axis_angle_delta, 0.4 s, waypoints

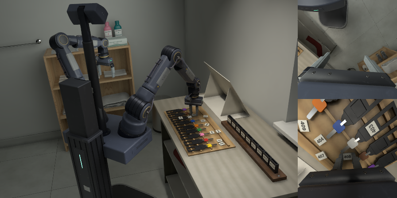R 502 -321 23, 0 -1 -100, -18 98 -1, 27. L 357 266 272, 0 0 -100, 0 100 0, 110. Base. Camera -1050 -1055 955, 74 52 -43, 54 -84 -8

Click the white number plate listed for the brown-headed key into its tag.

right position: 0.0 0.1 1.5; rotation: 0.07 0.15 0.99 0.3; gripper: 0.0
left position: 0.0 0.0 0.0
base: 0.0 0.0 0.0
